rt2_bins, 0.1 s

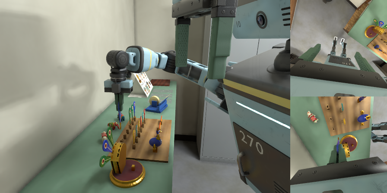R 460 -414 242, 1 1 -100, -93 36 0, 3. L 365 94 487, 0 0 -100, 0 -100 0, 110. Base. Camera 503 379 525, -18 -94 -28, -98 20 -1

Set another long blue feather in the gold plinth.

0 133 147 133 128 128 128 255 128 128 128 128 128 128 0 128 128 128
